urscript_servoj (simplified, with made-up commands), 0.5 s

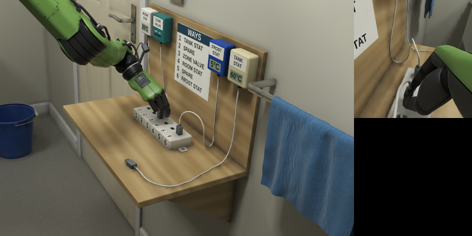R joints -7 41 76 -94 160, 272 -604 81, 18 -46 -87, -91 -42 4, 5, tips 16 32 124, 16 59 126, 7 45 62, -10 44 56. Torso joints 839. Camera -909 -534 621, 90 -8 -43, -6 -100 6
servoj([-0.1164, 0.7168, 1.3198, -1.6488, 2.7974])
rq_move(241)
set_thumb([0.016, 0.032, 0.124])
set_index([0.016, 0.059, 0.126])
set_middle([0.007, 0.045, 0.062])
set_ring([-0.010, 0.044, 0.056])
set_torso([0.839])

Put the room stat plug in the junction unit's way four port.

servoj([-0.1224, 0.7092, 1.3053, -1.6118, 2.7721])
rq_move(255)
set_thumb([0.018, 0.046, 0.120])
set_index([0.018, 0.046, 0.121])
set_middle([0.007, 0.044, 0.063])
